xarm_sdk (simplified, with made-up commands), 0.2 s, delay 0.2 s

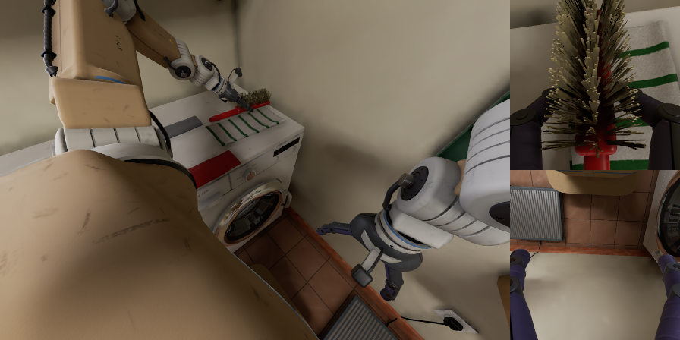R 283 14 46, 0 0 -100, 0 100 0, 126, tips 0 -74 146, 0 74 147. L 459 608 56, 70 -6 -71, -10 -99 -1, 29, tips 0 23 145, 0 -23 146. Camera 77 65 427, 40 51 -76, 79 -61 0
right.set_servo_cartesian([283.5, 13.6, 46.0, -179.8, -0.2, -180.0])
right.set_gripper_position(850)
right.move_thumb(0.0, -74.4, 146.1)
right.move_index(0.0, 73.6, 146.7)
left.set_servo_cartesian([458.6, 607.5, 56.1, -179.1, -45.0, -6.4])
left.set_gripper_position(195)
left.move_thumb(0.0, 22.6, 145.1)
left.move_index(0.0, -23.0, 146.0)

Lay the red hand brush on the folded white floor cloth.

right.set_servo_cartesian([283.5, 14.1, 46.0, -179.8, -0.2, -180.0])
left.set_servo_cartesian([456.7, 576.3, 26.4, -179.1, -45.0, -6.4])
left.set_gripper_position(29)
left.move_thumb(0.0, -7.7, 131.3)
left.move_index(0.0, 19.0, 123.2)
